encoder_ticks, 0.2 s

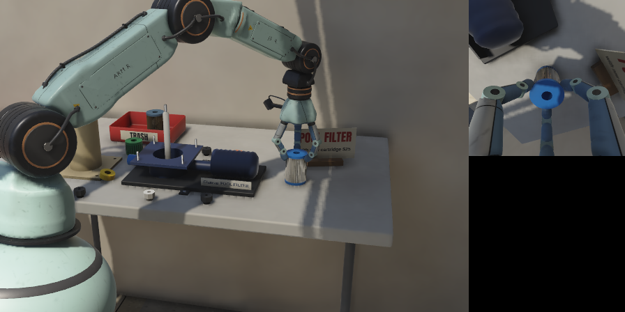R joints 26 46 61 6 63 13, 555 -281 841, 0 1 -100, 75 -66 0, 49, tips 0 -32 146, 28 17 146, -28 16 146. Torso joints 192. Base. Camera -736 -735 1389, 83 41 -38, 44 -90 -1
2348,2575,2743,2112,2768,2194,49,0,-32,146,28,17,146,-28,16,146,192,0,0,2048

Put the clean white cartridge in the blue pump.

2349,2562,2740,2111,2784,2195,34,0,-20,143,12,7,140,-12,7,140,192,0,0,2048
